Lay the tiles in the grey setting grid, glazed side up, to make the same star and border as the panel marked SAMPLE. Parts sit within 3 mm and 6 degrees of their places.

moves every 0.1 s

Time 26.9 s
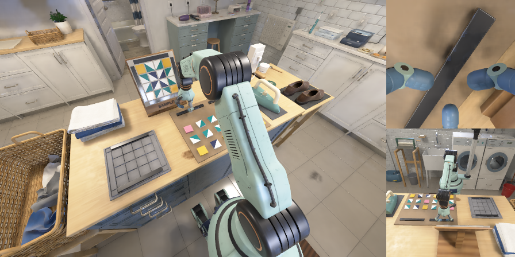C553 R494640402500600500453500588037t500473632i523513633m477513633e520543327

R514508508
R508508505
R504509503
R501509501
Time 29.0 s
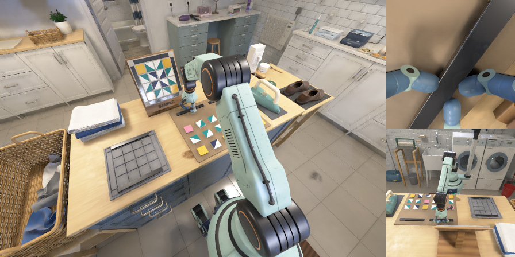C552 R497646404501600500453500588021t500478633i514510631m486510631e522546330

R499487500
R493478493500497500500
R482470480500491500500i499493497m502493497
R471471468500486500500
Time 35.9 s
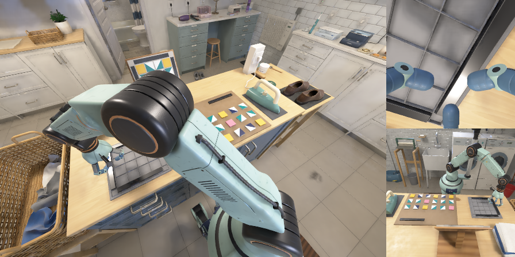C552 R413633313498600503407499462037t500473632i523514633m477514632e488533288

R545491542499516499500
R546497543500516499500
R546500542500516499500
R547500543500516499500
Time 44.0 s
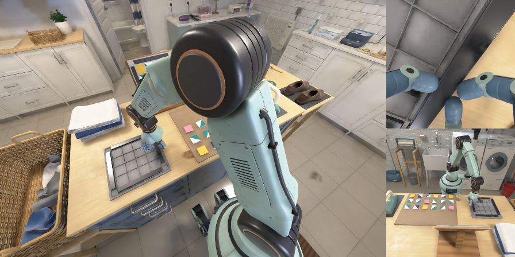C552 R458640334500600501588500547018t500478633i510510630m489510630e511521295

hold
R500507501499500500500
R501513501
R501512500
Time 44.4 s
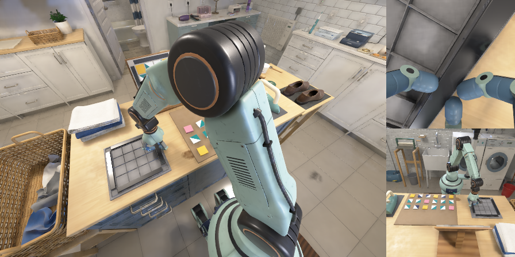C552 R458644334500600500588500547018t500478633i510510630m489510630e510522296

R500508500
R500505500
R500503500
hold
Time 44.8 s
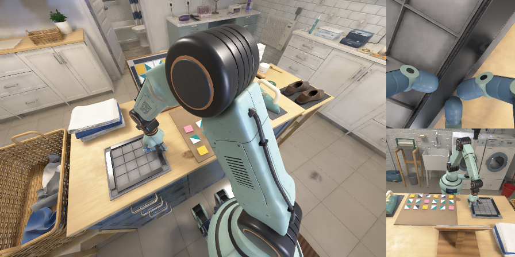C552 R458646334500600500588500547018t500478633i510510630m489510630e508523297

hold
R500500500
hold
Rt500505497i498496498m502496498
Rt500502499i499499499m501499499
Rt500499500i501501500m499501500
Rt500497500i503502500m497502500
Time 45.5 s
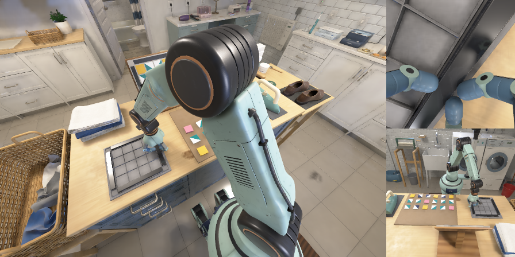C552 R458646334500600500588500547018t500478633i510510630m489510630e508524297

Rt500494500i505502500m495502500
Rt500493500i510503501m490503501
Rt500497500i509502502m491502502
Rt500501500i507501502
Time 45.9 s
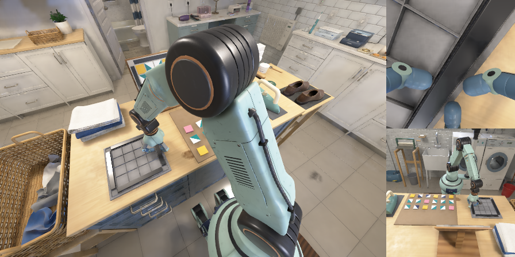C552 R458646334500600500588500547034t500471633i519513631m481513631e508524297

Ri504501501m496501501
Ri502500501m498500501
hold
hold
Ri501500500
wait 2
R500499500
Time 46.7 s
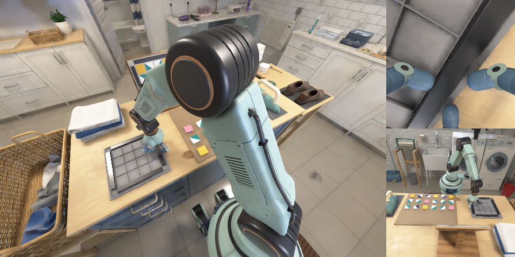C552 R458646334500600500588500547037t500473633i523513633m477513633e508524297

R500497500
R500493500
R500489500
R500481500
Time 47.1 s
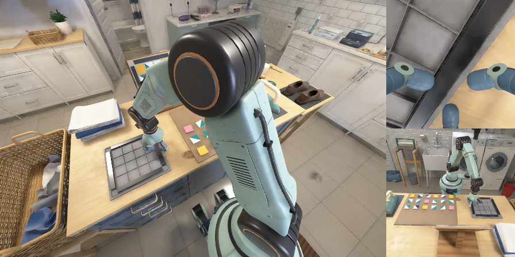C552 R458643334500600500588500547037t500473633i523513633m477513633e510522296

R500475500
R500479500
R500487500
hold
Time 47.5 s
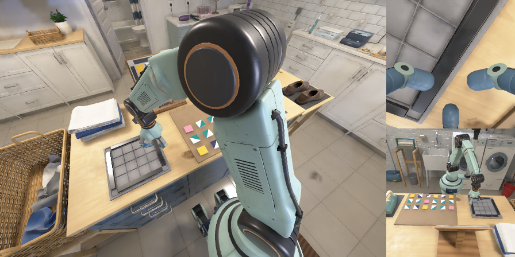C552 R458634334500600500588500547037t500473633i523513633m477513633e513519293

R500498500
hold
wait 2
Rt500494506i506503506m494503506
Rt500481512i520512514m479512514
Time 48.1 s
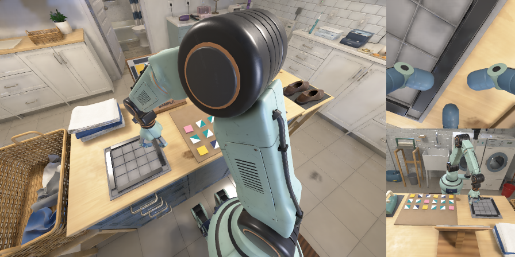C552 R458633334500600500588500547040t500472634i524514634m476514634e513519293

Rt500460515i532519515m467519515
Rt500454508i537522508m463522508
Rt500466502
Rt500482498i518510498m483510498
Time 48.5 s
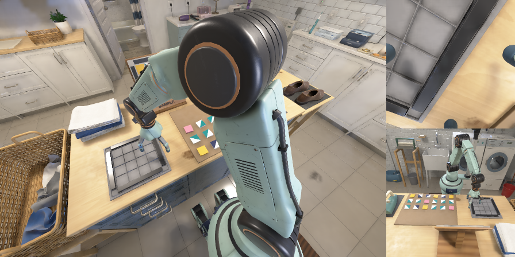C552 R458633334500600500588500547122t500429649i559534649m441534649e513519293

hold
hold
R504496501t500505500i495497500m505497500
R510493502t500513500i490494500m510494500
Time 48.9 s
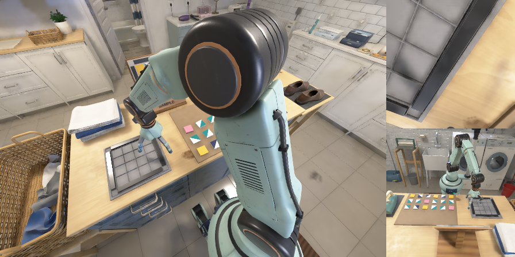C552 R459633334500600500588500547142t500419647i570540647m431540647e514519292

R526495504499501502500i490494499
R542498507498501504500t500509499i491495499m508495499
R551499508498501504500t500506499i491495499m509495499
R556499508498502504500t500505499i489494500m509495499
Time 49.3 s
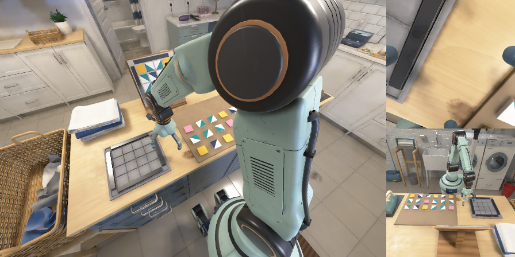C552 R474632336495600497589505546116t500433647i557533646m443533647e524514290

R556500508498502504500t500505500i489494500m510494500
R556500508498501503500t500507500i489493500m511494500
R556500508498501503500t500508500i489494500m511493500
R555500508498501503500t500508500i489494500m511494500
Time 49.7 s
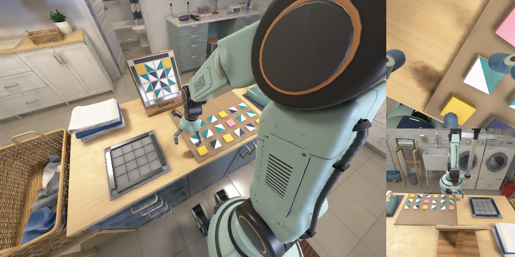C552 R499631339488599495589513544091t500441647i544525646m456526646e534510286

R556500508498502503500t500508500i495497500m509495500
R556500508497502503500t500508500i496497500m504497500
R556501509498501503500t500509500i497498500m503498500
R555501509498501503500t500503500i499499500m501499500
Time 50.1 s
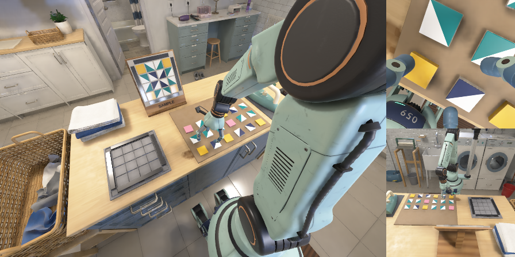C552 R520631342482598492589519541075t500450647i538522646m463521646e539510286

R553502508498501503500t500507499i489494498m511494498
R547505507498501503500t500505500i499500500m501500500
R533508505t500505500
R518509503499500500500
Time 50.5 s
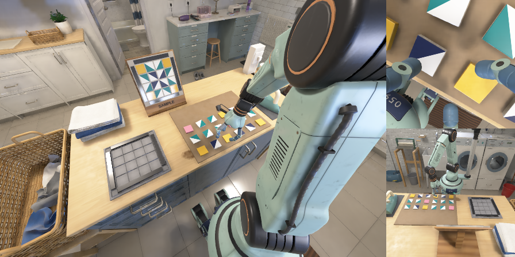C552 R543633345476597490588526539063t500458646i533519646m467519646e544511292

R507506501
hold
hold
hold
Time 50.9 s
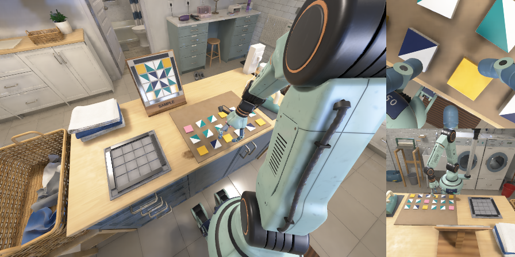C552 R545635346476597489588526539066t500459646i535521646m465521646e545512294

R499508501
R498515502
R498513502
R499507500
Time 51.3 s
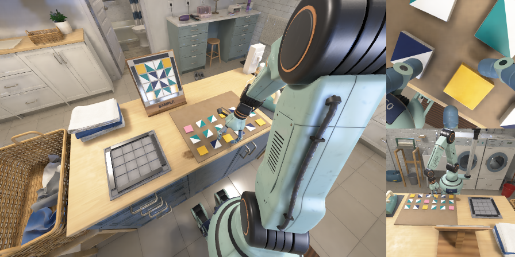C553 R544639346476597489588526539066t500459646i535521646m465521646e545514297

R500503499
hold
hold
Ri491495500m509495500
Ri492495502m508495502
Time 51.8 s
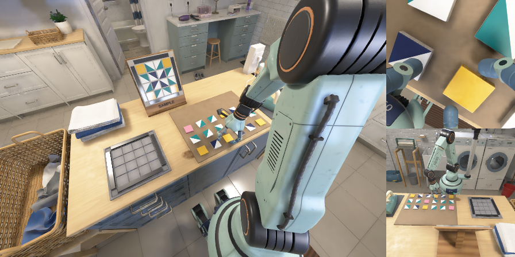C552 R544640346476597489588526539064t500459646i534520646m466520646e546514298

Ri492495502m508495502
Ri491495500m509494500
Ri489494499m511494499
Ri488493498m512494498
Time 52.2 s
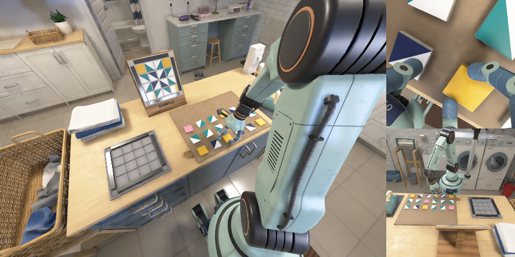C552 R544640346476597490588526539050t500459646i525514648m474514648e545514298

Ri488494498m513495498
Ri486494497m514496497
Ri486496496
hold
hold
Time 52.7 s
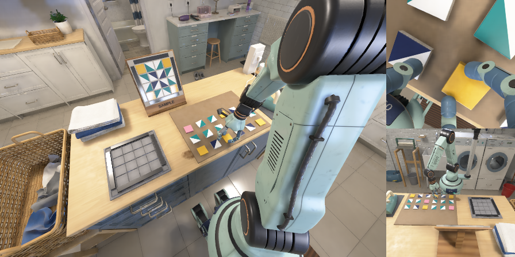C552 R544640346477597490588525539048t500459646i524511649m475512650e545514298

R497494499
R492486499
R475481497
R457481494
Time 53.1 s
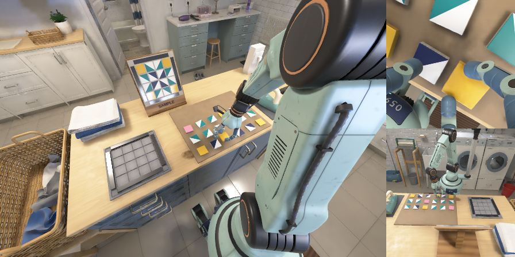C552 R536633345477597490588525539048t500459646i524510649m475512650e543512293

R445488491500499500500
R438496490
R435500490500499501500
R436500491
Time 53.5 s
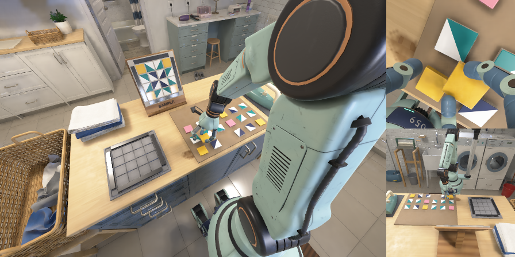C552 R510632341478597489588525541048t500459646i524510649m475512650e538510288

R434500491500499501500
R434500490
R435500490500499502500
R434500490500499502500
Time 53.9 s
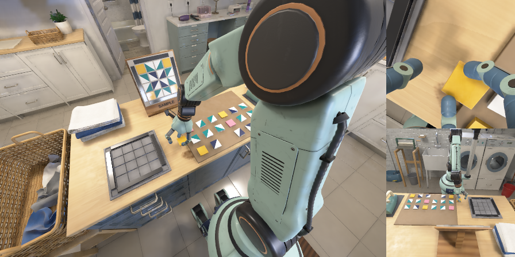C552 R481631337478597489587525542048t500459646i524510649m475512650e531512290

R436500491
R435500490500499501500
R436500490
R435500491500499502500
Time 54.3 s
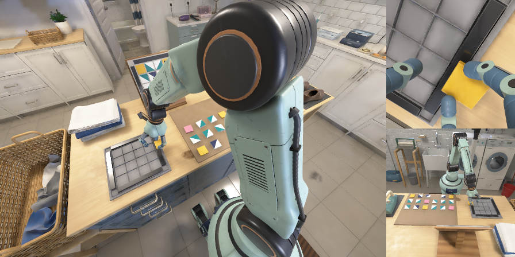C552 R453631333478597489587525543048t500459646i524510649m475512650e519517293

R434500491
R436501490500499501500
R435501490
R435501491500499501500
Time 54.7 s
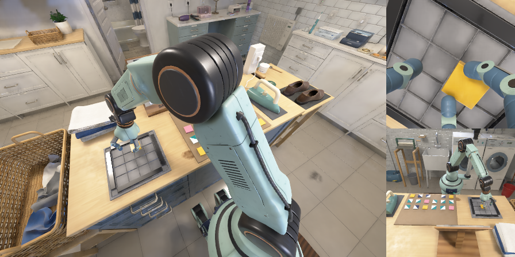C552 R424631329478597488586525545048t500459646i524510649m475512650e504526296

R438501491
R445502492
R461506494500499501500
R477508497
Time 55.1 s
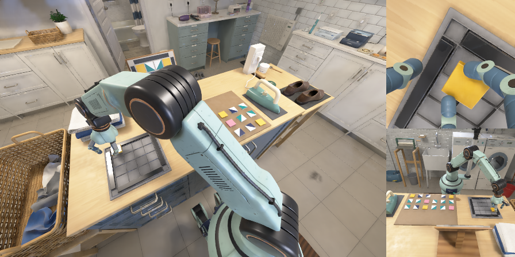C552 R406632326478597488586525546048t500459646i524510649m475512650e490537297

R489505499
hold
hold
hold
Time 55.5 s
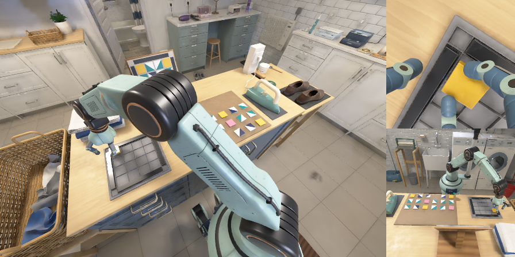C552 R402634325478597488585526546048t500459646i524510649m475512650e488539297

R500507501500503501500
R500513502500504501500
R501512502500503500500
R501508501
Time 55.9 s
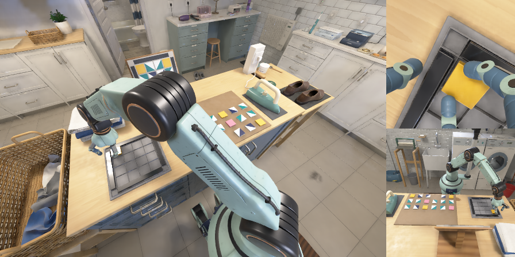C552 R403638326477597489587526542048t500459646i524510649m475512650e487540298

R500505500
R500503499
hold
R500500500
hold
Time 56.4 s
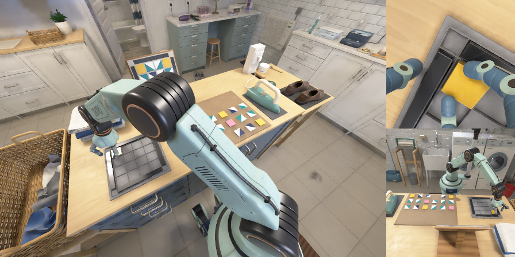C552 R403639326476597489587526542048t500459646i524510649m475512650e487541298

hold
Ri490498497m510498497
Ri496499499m503499499
Rt500499500i501501500m499501500
R500499500t500496500i503502500m497502500
R500498500t500494500i505503500m495503500
R500497500t500492500i515510498m486510498
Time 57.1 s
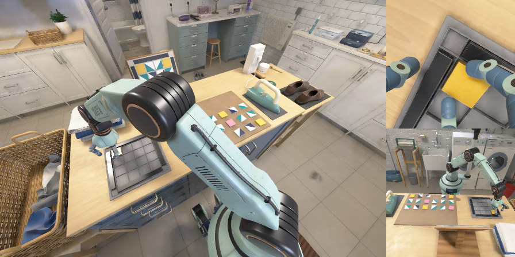C552 R403639326476597489587526542056t500454646i528512649m471514650e487541298

R502492501t500497500i511509497m490508497
R507486503t500502500i507507497m494506497
R523483510t500507500
R539484517500499500500t500507500i500501500m501500499
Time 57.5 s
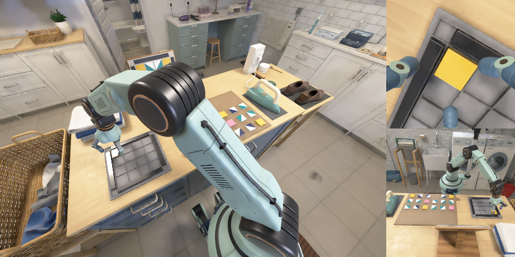C552 R410633329476597489587526542069t500456646i537520646m464521647e491536298

R549490522m501500500
R553497524499499499500i499500500
R556500525499499499500
R556500526500499499500
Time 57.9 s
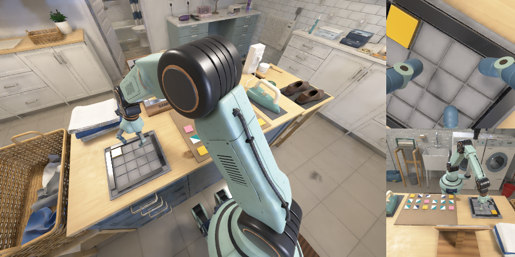C552 R433631339476596488586527543066t500459646i536520646m464521647e504528300

R556500526500498499500
R556500525
R555500524500499499500
R555501524
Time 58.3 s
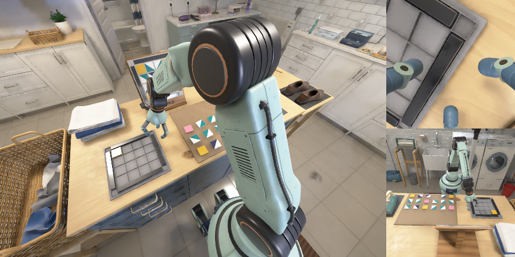C552 R458631350476596488585527545066t500459646i536520646m464521647e516523302

R556500525500499499500
R556500525
R556500526500499499500
R554500524500498499500
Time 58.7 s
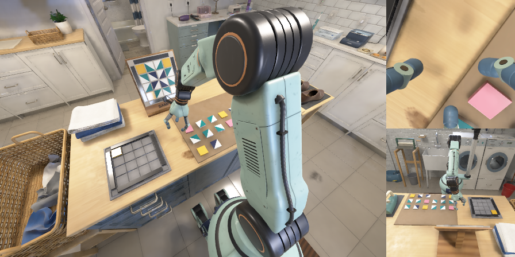C552 R483631361477596487584527546066t500459646i536520646m464521647e525521304

R555500525
R557501525
R556501525500499499500
R555501525
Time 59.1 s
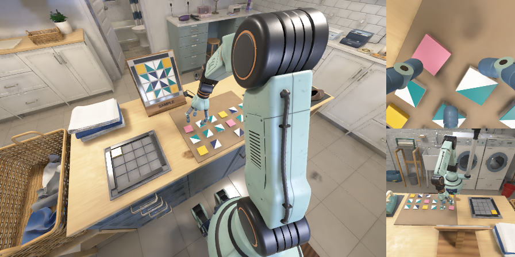C552 R507631372477596487584527548066t500459646i536520646m464521647e533522309

R552503523501499499500
R548505521501499499500
R531508514
R517511508
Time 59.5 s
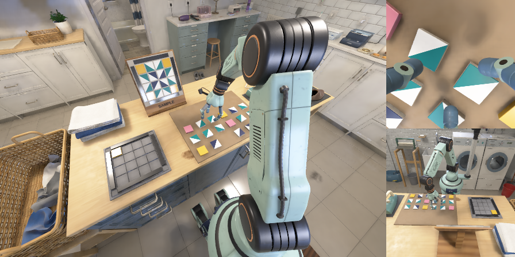C552 R524633379477596487583526549066t500459646i536520646m464521647e540525315

R507507503
hold
hold
R499500500
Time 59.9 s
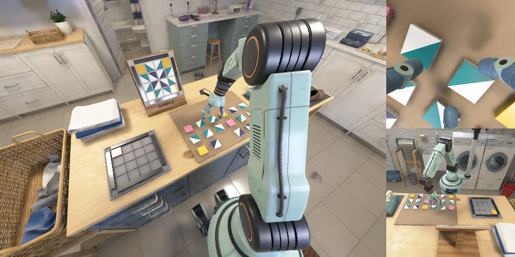C552 R526635380478597487583526549066t500459646i536520646m464521647e540526316

hold
hold
R501506501
R502512501
R502512501
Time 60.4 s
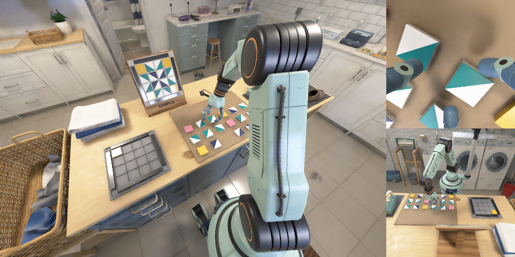C552 R526637380478597487583526549066t500459646i536520646m464521647e540527318

R501508500
hold
hold
hold
Ri492496502m509495502
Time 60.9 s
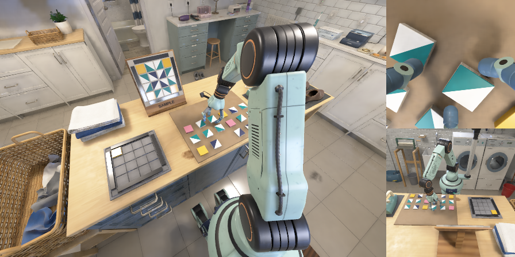C552 R527640380478597487583526549066t500459646i536520646m464521647e541528319

hold
Ri491495501m509494501
Ri489494499m511493499
Ri489493499m512493498
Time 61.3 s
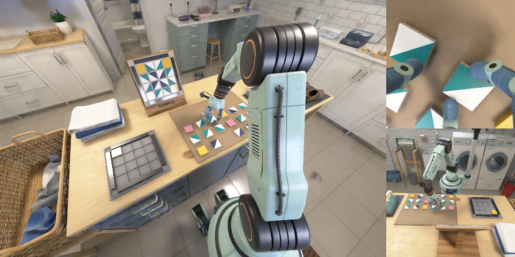C552 R527640380478597487583526549052t500459646i527515648m474515648e540528319

Ri489494498m513493497
Ri488494498m514494496
Ri486496497m515496496
hold
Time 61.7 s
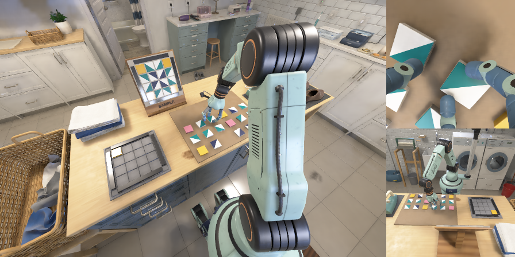C552 R527640380478597487583525549047t500459646i525512649m475510649e540528318

Rm515498496
hold
hold
R497494499499499500500
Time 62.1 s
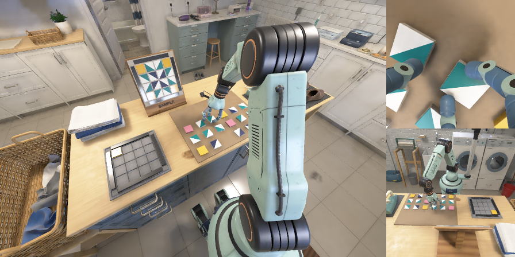C552 R527639380478597487583526549047t500459646i525512650m476510649e540528318

R493486497499497500500
R479482491500491500500
R464481484500485500500
R452487479500481500500
